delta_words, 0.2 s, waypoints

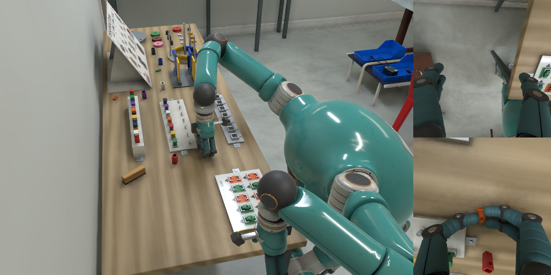R -10 836 989, -1 100 1, 38 1 -92, 7, tips 0 -14 130, 12 10 131, -12 11 131. L 128 725 474, 1 100 0, -20 0 98, 126, tips 0 75 145, 12 -74 147, -12 -74 147. Base. Camera 1640, 0 61 79, 100 0 0

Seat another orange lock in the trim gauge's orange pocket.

R up 4 tipaway 0 close 7t500502500i500498500m500496500 L near 1 tipaway 0 B500500500
